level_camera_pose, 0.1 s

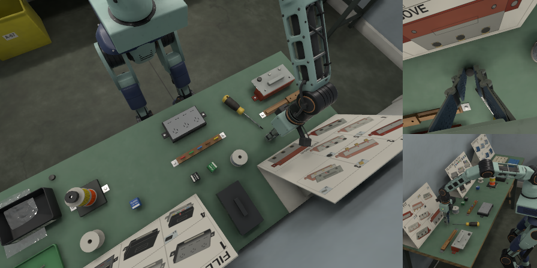R 304 677 236, 1 100 -1, -85 0 -52, 18. Base. Camera 701, 4 94 33, 100 -5 0
R576669309501600499415500448018 B500500500

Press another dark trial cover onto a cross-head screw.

R576667309501600499415500448009
